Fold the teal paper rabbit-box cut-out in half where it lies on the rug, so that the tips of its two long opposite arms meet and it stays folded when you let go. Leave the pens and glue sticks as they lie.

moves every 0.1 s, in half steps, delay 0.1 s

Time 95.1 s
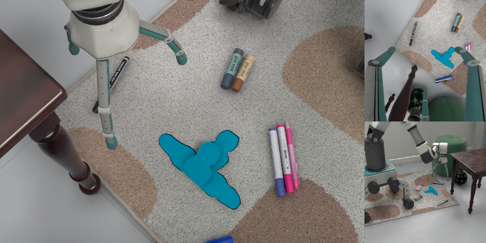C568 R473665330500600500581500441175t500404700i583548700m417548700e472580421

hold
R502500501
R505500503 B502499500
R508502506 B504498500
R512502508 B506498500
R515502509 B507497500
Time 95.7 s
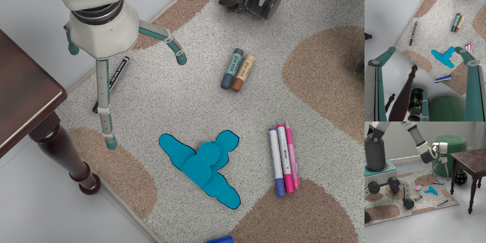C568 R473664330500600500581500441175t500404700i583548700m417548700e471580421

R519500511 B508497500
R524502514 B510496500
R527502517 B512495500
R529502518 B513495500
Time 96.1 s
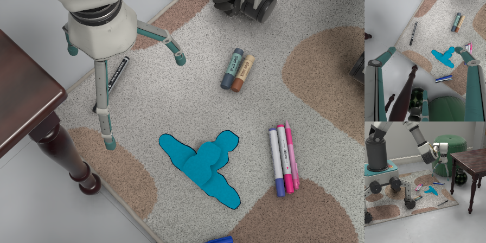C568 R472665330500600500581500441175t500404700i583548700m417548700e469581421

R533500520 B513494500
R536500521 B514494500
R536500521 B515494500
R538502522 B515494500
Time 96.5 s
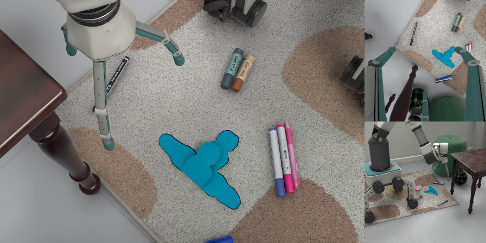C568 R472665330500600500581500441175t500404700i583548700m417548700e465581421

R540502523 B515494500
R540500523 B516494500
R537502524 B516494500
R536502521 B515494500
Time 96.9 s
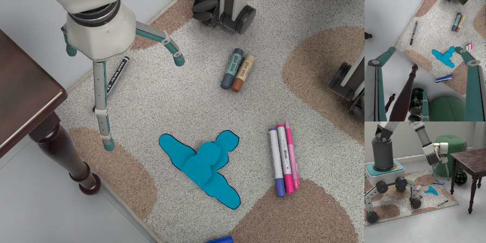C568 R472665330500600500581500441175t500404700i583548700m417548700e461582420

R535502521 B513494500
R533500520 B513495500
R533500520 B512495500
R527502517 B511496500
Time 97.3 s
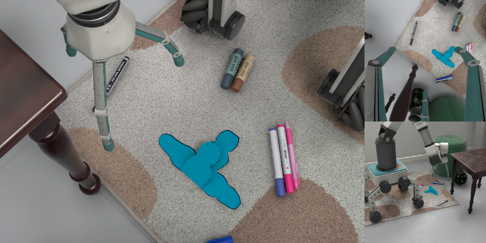C568 R472665330500600500581500441175t500404700i583548700m417548700e458583419

R525502516 B509496500
R521502512 B508497500
R517502510 B506497500
R512500508 B504498500
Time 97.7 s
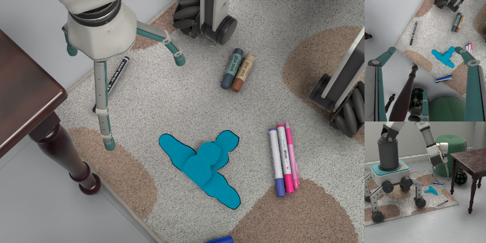C568 R472665330500600500581500441175t500404700i583548700m417548700e455583419

R509500504 B502499500
R505500503
hold
hold
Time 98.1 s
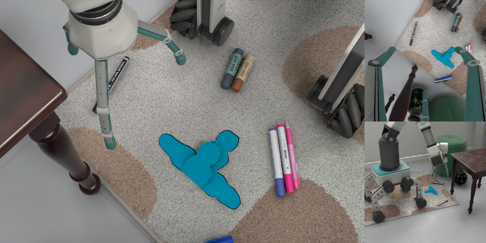C568 R472665330500600500581500441175t500404700i583548700m417548700e455583419

hold
Rt500499500
Rt500494497i506503497m494503497
Rt500484491i514508491m486508491
Rt500477487i520512486m480512486
Rt500479487i518511486m482511486
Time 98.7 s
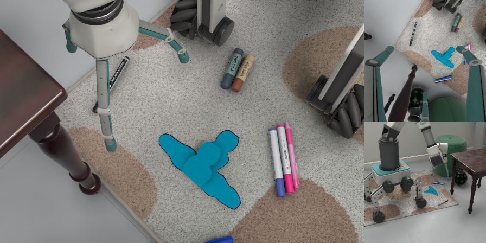C568 R473665330500600500581500441175t500396696i589551696m411551696e455583419

hold
hold
hold
hold
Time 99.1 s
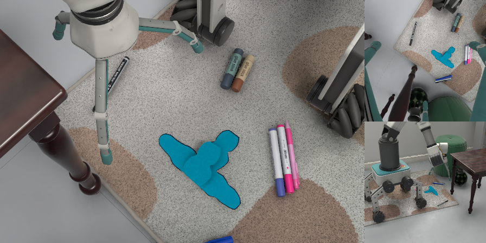C568 R473665330500600500581500441175t500375683i607562683m393562683e455583419

R519504491499486502500t500505502i496498502m504498502
R540506481500470504500t500511506i491495506m509495506
R557510472499458506500t500513507i489494508m511494508
R562512467499454506500t500511507i492495507m508495507
R562518467499452506500t500510506i491495507m509495507
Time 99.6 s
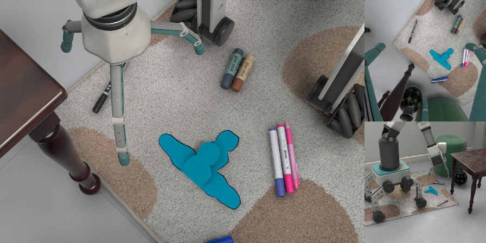C568 R477665328499600500587501451175t500386688i599558688m401558688e456584416

R560520466500452504500t500502501i497498502m503498502
R560526466500452504500t500509504i487492506m513492506
R556530466499452506500t500501501i498498502m502498502
R553538467499452506500t500502502i498499502m502499502
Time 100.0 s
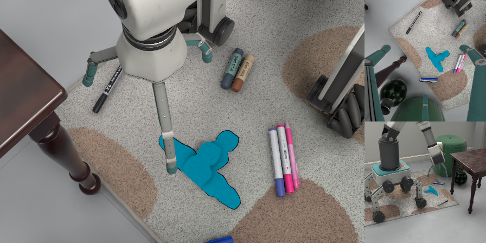C568 R485668324496600499596504473175t500393693i592554693m408554693e458586408

R547542467499452506500t500501502i501501501m499501501
R539550468500452504500t500509503i489494504m511494504
R533554467498452504500t500522506i472484508m528484508
R525560470498452504500t500499500i502501500m498501500
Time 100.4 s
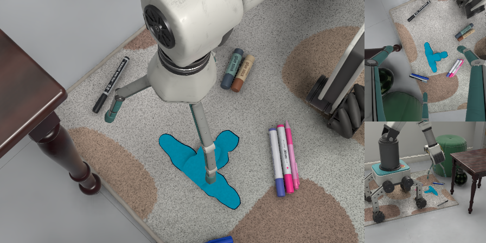C568 R494674318493600498600507502175t500400697i586550697m414550697e460588400

R516562470497452505500
R508566473499452506500i516509495m484509495
R501566474499452506500
R493568477499452506500
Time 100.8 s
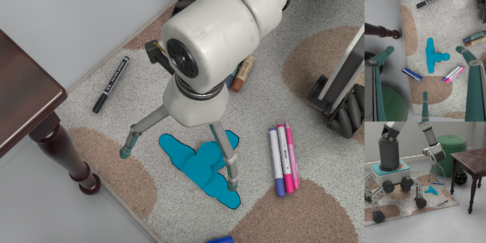C568 R497684313491599495596510528175t500399697i587550698m413550698e462588393

R490568478497452505500
R485568480498452504500
R481566480500452504500
R477564478500452504500
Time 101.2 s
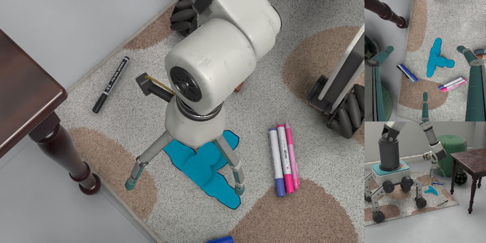C568 R496694309490599492585513552175t500399697i588551697m412551697e462587388

R478562481499454506500
R480546486498466504500
hold
hold
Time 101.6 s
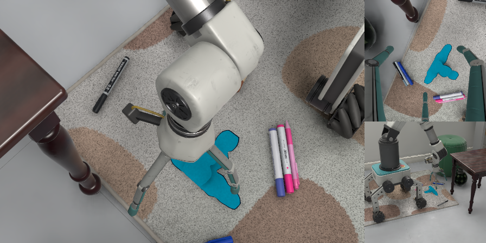C568 R492704306489599490569515571175t500399697i588551697m412551697e463587382

hold
hold
hold
hold
R498536499i499500500m501500500
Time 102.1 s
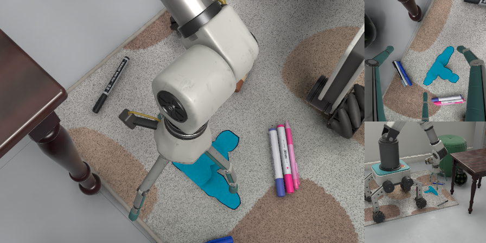C568 R492705305490599489567515573175t500399697i588551697m412551697e463586382

R496568498
R498582499
R498572499
R500554500
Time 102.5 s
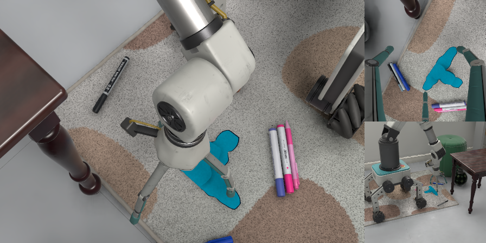C568 R491714305490599489567515573175t500399697i587551697m413551697e468588379

R500540500
hold
hold
hold
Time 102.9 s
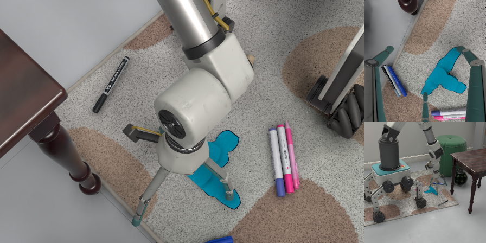C568 R491719305490599489567515573175t500399697i587551697m413551697e473589377

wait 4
R501506498
hold
hold
hold
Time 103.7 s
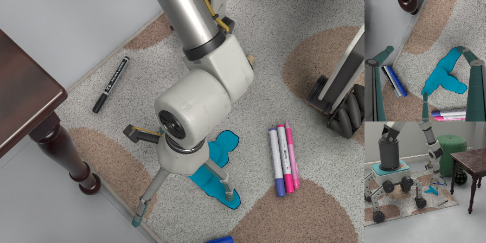C568 R491720305490599489567515573175t500399697i587551697m413551697e474589377

hold
R504508500
R509512500
R509514500
R505512498
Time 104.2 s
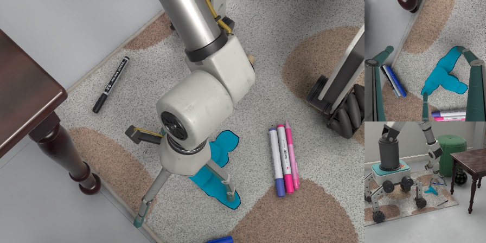C568 R492721305490599489567515573175t500399697i587551697m413551697e475589376

R503508499
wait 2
Rm499500500
R501508498
hold
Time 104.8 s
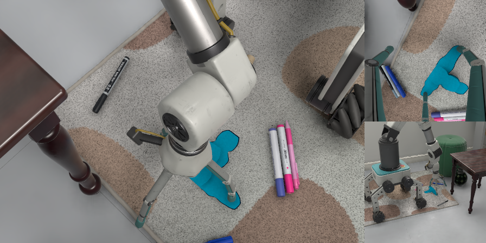C568 R492722305490599489567515573175t500399697i587550697m413550697e476589375

R501510498
hold
Ri499499501m498500500
hold
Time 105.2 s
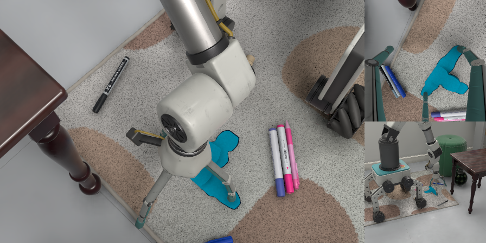C568 R492722305491599490567514573175t500399697i588551697m414550697e476589375

hold
R503508499498500504500t500505503i495497503m502498502
R507506499t500506502i493496503m507495503
R512506499t500512504i484491506m515490506
R514506498t500519505i471484509m527484508
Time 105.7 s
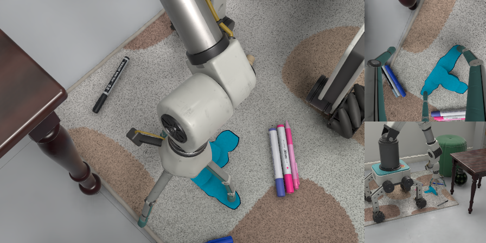C568 R493721305491599490567514573175t500405699i588549698m416549699e476589375

R513508495i473486508m525486506
R511510496t500516503i468484507m530483505
R508514497t500507500i477490504m521489503
R510514498t500509500i474489503m523488502
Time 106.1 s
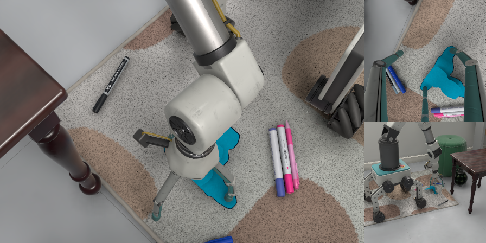C568 R496721304491599490566513574143t500426705i572538703m432538703e477589374

R507514499t500508499i475489502m522488501
Rt500509499i475490501m522488500
Rt500508498i478491499m519490499
Rt500481496i514513495m479514495
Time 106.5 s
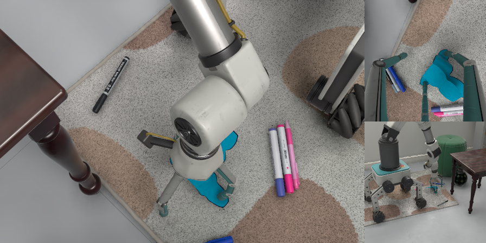C568 R497721304491599491566513574111t500437703i557530703m449528703e479590374

Ri522517495m470519495
Ri527519494m465521494
Ri516511495m478514494
Rm497502499
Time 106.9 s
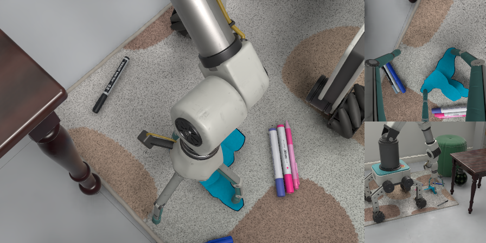C568 R497722304490599490567514573163t500418700i576544698m420547697e479590374

Ri503503499m508495502
Ri494495503m512493504
Ri491493504m512493504
Ri490493504m511494504
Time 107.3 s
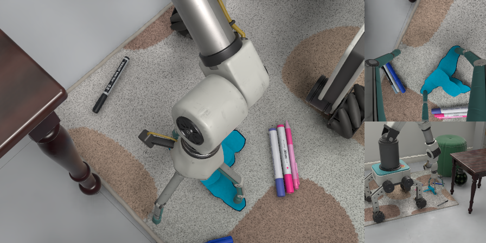C568 R497722304490599489567515573165t500417700i580547697m421545697e480590374

Ri490494503m511494503
Ri490494503m511494503
Ri490494502
Ri490495502m510495502
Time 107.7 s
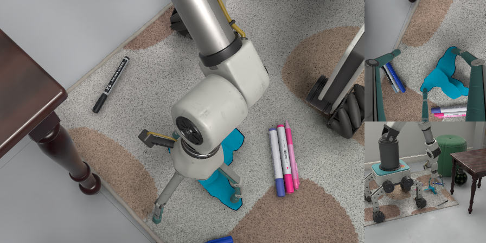C568 R497721304491599489567514573157t500417700i575543699m426542699e479590374

hold
Ri492496502
hold
R500508500t500503500i492496501m507497501
R503508499t500504500i493497501
R507508499t500507500i492496501m508496501
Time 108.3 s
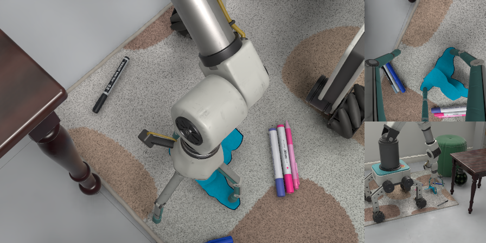C568 R497721304491599490567514573151t500418700i571540699m429540699e479590374

R510508498t500510500m506497501
R512508497t500506500i491496501m508496501
R512510497t500504500i488495501m511494501
R512510497t500507500i488495501m511494501
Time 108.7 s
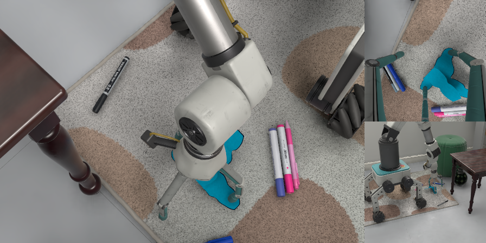C568 R498721304491599489566514573137t500429700i567537699m434538699e480590374

R512510497t500501500i497500501m502499501
R512510497t500506500i490496501m509495501
R514510498t500513500i480491501m518490501
R514510498t500514500i478490501m518489501
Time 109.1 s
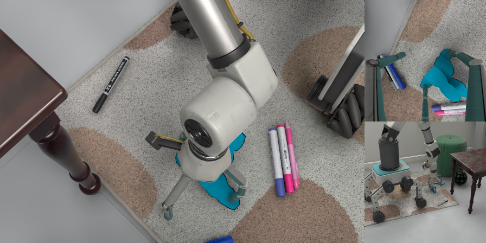C568 R500721303491599489566514573126t500433700i563534699m440535699e482590373

R512510497t500521499i470485499m529484499
R510510498t500518498i477489498m523487498
R512510497t500523496i474487495m526486495
R512508497t500497501i506505501m494505501
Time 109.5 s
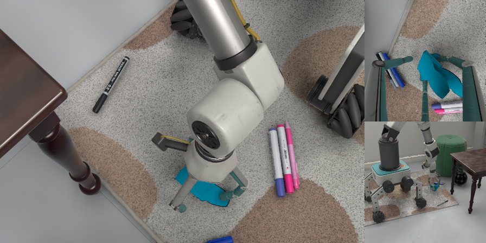C568 R502722303490599489567514573066t500458699i533518698m467519699e484590373

R513506495i514509503m485509503
R513504495i519512503m484509503
Ri515509502m488507502
Ri512508501m491506501
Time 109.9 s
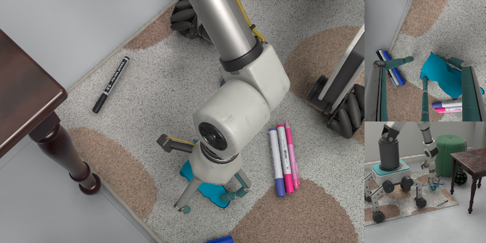C568 R504722302490599489566515573071t500456700i536520699m465520699e485590372

Rm492506501
Ri507507501m493505501
Ri505506501
Ri504506501
Ri503506501m494505501
Ri502506501
Ri502505501
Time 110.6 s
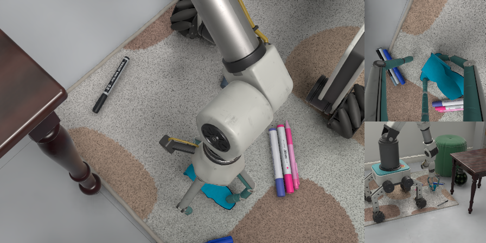C568 R505722302490599489566515573080t500455700i542523699m460522699e486590371

Ri501505502
hold
R501512503i500505501
Ri500505501
Rt500502500i500503501m498503501
R499510506t500504500i496499500m504499500
R499506511t500505500i494498500m504498500
R499504513t500505500i490496500m505498500
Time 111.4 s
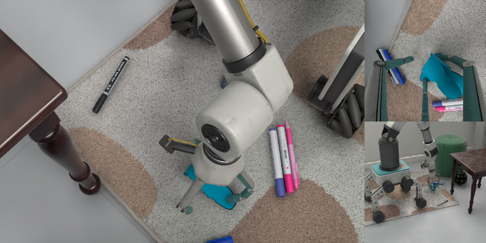C568 R505722302490599489566515573079t500457700i542523700m460522700e486590371

R499500513t500505500i494499500m506498500
R499498511t500505500i492497500m510496500
R497494512t500505500i494497500m506498500
R494492513t500506500i491495500m508496500
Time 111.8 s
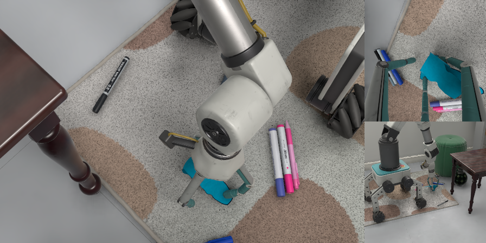C568 R505721304490599489566515573063t500464700i534519700m466519700e484591374

R493492514t500506500i494497500
R493492514t500506500i495497500
R492494516500502500500t500506500i495497500m505497500
R492496516t500506500i495497500
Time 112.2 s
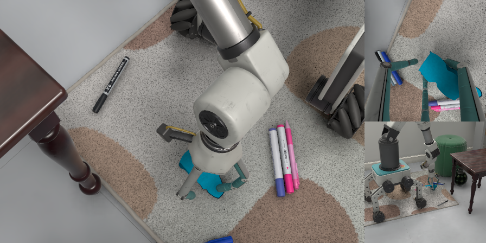C568 R504720306490599489566515573047t500472700i526515700m473515700e481591376

R492496516t500506500i495497500m505497500
R491498515t500506500i495497500m505497500
R493498514i495498500
Rm505498500
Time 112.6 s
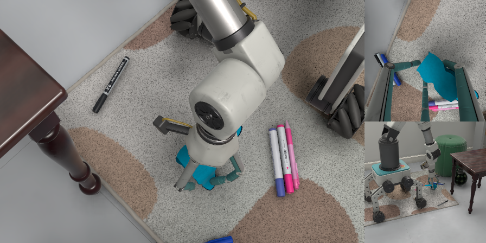C568 R502718309490599489567515573032t500480700i519511700m479512700e478591379

Rm503498500
hold
R500504500
hold
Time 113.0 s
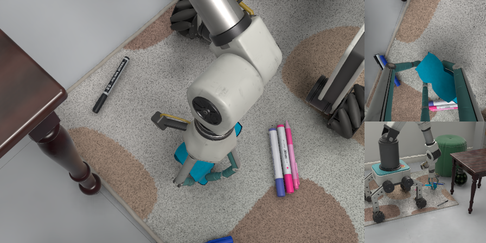C568 R502718310490599489567515573025t500482700i516510700m483509700e477591381

hold
R496504498t500499500i501500500m500501500
R493504497t500498500i502501500m499501500
R489504495t500492500i507504500m494504500
R488506492t500498500i502501500m499501500
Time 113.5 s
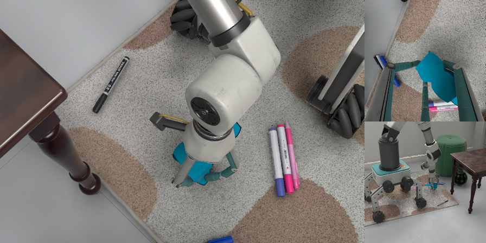C568 R501718310490599489567515573028t500480700i518510700m482510700e477591380

R488506492t500495500i504502500m495503500
R489506490t500498500m498501500
R486506491t500492500i507504500m493504500
R486506491t500499500i501501500m499501500
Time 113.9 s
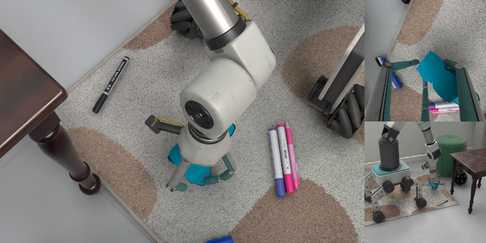C568 R499719308490599489567515573040t500474700i523513700m477513700e476591380

R486506491t500495500i505503500m495503500
R487506490t500498500i502501500m498501500
R490504489t500492500i507504500m493503500
R490502489t500499500i501500500m499500500
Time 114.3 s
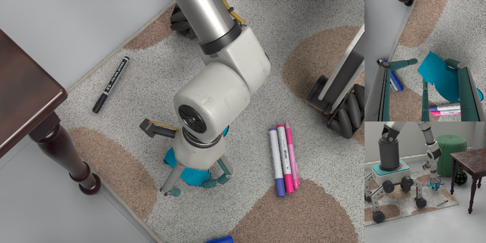C568 R497719307490599489567515573051t500468700i528516700m472516700e476590378

R492498489t500495500i505503500m495503500
R491496491t500491500i508505500m492505500
R494496493t500485500i513507500m487508500
Rt500483500i514508500m486509500
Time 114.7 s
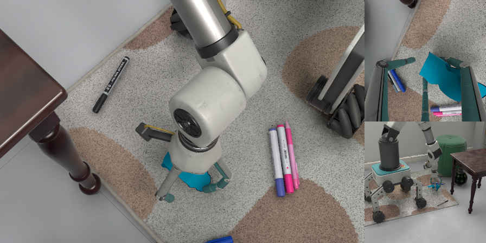C568 R496719306490599489567515573064t500462700i533519700m467519700e476590377

Rt500483500i515508500m485509500
R500502500t500483499i515509499m485508499
Rt500484499i515509499m485508499
Rt500484500i515509500m485508500
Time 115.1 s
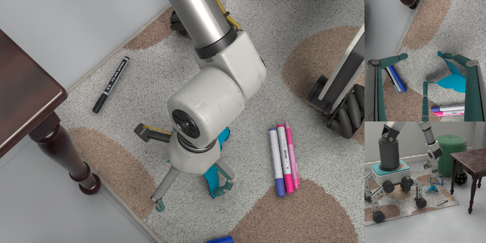C568 R495718305490599489567515573114t500436699i555531700m445531699e475590377

Rt500484500i515509500m485509500
Rt500489500
hold
hold
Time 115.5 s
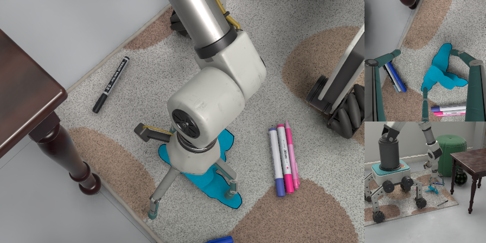C568 R495718305490599489567515573153t500417699i572541700m429541699e475590377

hold
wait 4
R503494499500496500500t500502500i499499500m502499500
R506488496500492500500t500505500i496498500m505497500
R510484493500490500500t500505500i496498500
